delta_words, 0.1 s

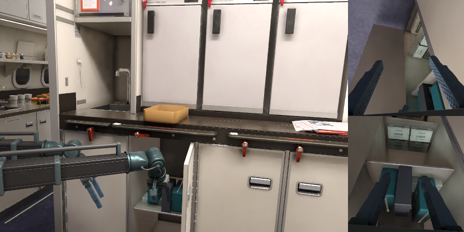R -34 516 1037, 10 86 49, -98 0 22, 52. L -285 526 1026, 42 91 7, -18 0 98, 80. Camera 628, 1 16 99, 100 -4 0

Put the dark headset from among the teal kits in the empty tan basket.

R right 8 away 40 cw 1 L right 0
